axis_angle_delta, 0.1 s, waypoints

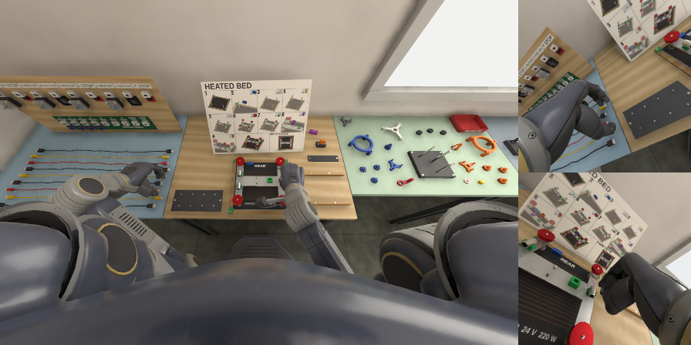R 378 -92 96, 36 0 -93, 93 -1 36, 0, tips 21 44 81, 17 48 125, 6 43 75, -10 40 66, -23 39 59. L 323 341 151, 0 0 -100, -100 1 0, 44, tips 15 -17 124, 24 -76 126, 6 -76 125, -10 -40 66, -22 -39 60. Base. Head 0 63. Camera 94 0 685, 45 0 -89, 0 -100 0

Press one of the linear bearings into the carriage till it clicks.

right position: 0.0 0.0 0.1; thumb: 0.0 0.0 0.0; index: 0.0 0.0 0.0; middle: 0.0 0.0 0.0; ring: 0.0 0.0 0.0; little: 0.0 0.0 0.0
left position: 0.1 0.0 0.0; gripper: 4.4; thumb: 0.1 0.1 0.0; index: 0.0 -0.1 0.0; middle: 0.0 0.0 0.0; ring: 0.0 0.0 0.0; little: 0.0 0.0 0.0
base: 0.1 0.0 0.0
head: 0.1 -0.1
